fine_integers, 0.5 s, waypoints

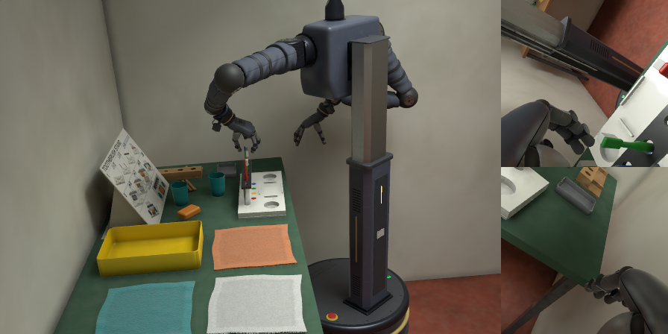R 249 -60 79, 0 0 -100, 71 70 0, 96, tips 15 -12 123, 21 106 124, 4 106 125, -13 107 122, -28 104 102. L 214 335 177, 24 -21 -95, 73 69 3, 34, tips 15 -22 125, 23 -71 126, 6 -71 126, -10 -41 65, -22 -39 59. Base. Camera -1300 1572 906, 71 -59 -38, -66 -75 -7
24912,-5965,7854,12074,29000,-7,9600,1496,-1204,12306,2110,10566,12423,396,10634,12532,-1254,10670,12162,-2814,10437,10222,21432,33533,17740,11259,25972,-1481,3388,1497,-2204,12475,2342,-7112,12559,640,-7072,12553,-1041,-4111,6492,-2186,-3942,5890,0,0,0

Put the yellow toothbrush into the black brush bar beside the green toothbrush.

24917,-5964,7852,12074,29001,-7,9600,1492,-1200,12307,2113,10562,12425,393,10631,12533,-1256,10666,12164,-2816,10434,10224,22172,33940,21698,10909,26111,-1423,3339,1493,-2216,12475,2331,-7075,12607,637,-7080,12550,-1042,-4021,6585,-2083,-3952,5982,0,0,0
